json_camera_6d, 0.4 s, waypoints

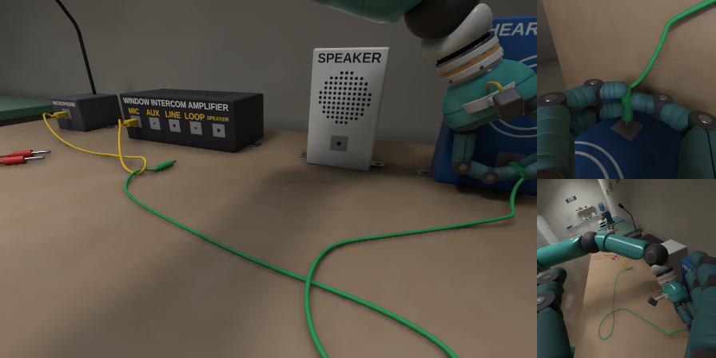R 345 -228 89, -83 -16 54, 55 -5 83, 126, tips 0 -75 146, 12 74 147, -12 74 147. L 321 -4 331, 55 82 15, -73 38 56, 3, tips 0 12 130, 12 -7 131, -12 -9 131. Base. Head 23 24. Camera 171, 0 -91 -41
{"right": {"position": [0.345, -0.228, 0.089], "rotation": [0.107, -0.985, -0.134, 0.550, -0.053, 0.834], "gripper": 0.126, "thumb": [0.000, -0.075, 0.146], "index": [0.012, 0.074, 0.147], "middle": [-0.012, 0.074, 0.147]}, "left": {"position": [0.321, -0.004, 0.331], "rotation": [-0.405, 0.416, -0.814, -0.734, 0.383, 0.561], "gripper": 0.003, "thumb": [0.000, 0.012, 0.130], "index": [0.012, -0.007, 0.131], "middle": [-0.012, -0.009, 0.131]}, "base": [0.000, 0.000, 0.000], "head": [0.399, 0.419]}

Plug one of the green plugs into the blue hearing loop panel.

{"right": {"position": [0.345, -0.229, 0.089], "rotation": [0.107, -0.985, -0.134, 0.550, -0.054, 0.834], "gripper": 0.126, "thumb": [0.000, -0.075, 0.146], "index": [0.012, 0.074, 0.147], "middle": [-0.012, 0.074, 0.147]}, "left": {"position": [0.323, -0.008, 0.337], "rotation": [-0.405, 0.416, -0.814, -0.733, 0.385, 0.561], "gripper": 0.000, "thumb": [0.000, -0.011, 0.111], "index": [0.012, 0.012, 0.117], "middle": [-0.012, 0.012, 0.117]}, "base": [0.000, 0.000, 0.000], "head": [0.399, 0.419]}
